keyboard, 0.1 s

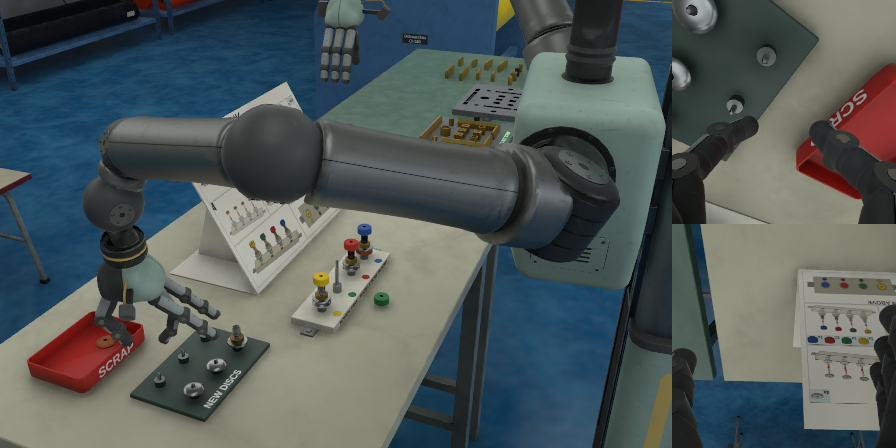R 17 396 1492, 0 100 0, -30 0 -95, 126, tips 0 -75 145, 23 74 147, 0 74 147, -23 74 147. L -290 629 859, 1 99 11, -99 2 -11, 37, tips 0 28 145, 23 -102 129, 0 -26 147, -23 -102 129. Base. Camera 701, 0 46 89, 100 1 0

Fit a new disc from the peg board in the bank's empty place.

L> d19 s14 k2 e2
